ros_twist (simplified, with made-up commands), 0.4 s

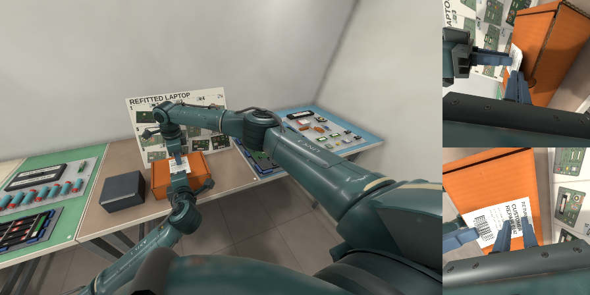R 572 -12 96, 0 -1 -100, 100 -1 0, 20. L 489 -8 95, 94 -1 -34, -34 -1 -94, 0. Base. Head -20 40. Camera 109 -29 521, 72 -26 -64, -34 -94 0

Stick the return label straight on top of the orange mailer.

right_twist: {linear: {x: 0.000, y: 0.001, z: -0.023}, angular: {x: 0.00, y: 0.00, z: 0.00}}
right_gripper: {position: 0.020}
left_twist: {linear: {x: 0.000, y: 0.000, z: 0.006}, angular: {x: 0.01, y: 0.00, z: 0.00}}
left_gripper: {position: 0.012}
cmd_vel: {linear: {x: 0.000, y: 0.000}, angular: {z: 0.000}}
head: {pan: 0.00, tilt: 0.00}
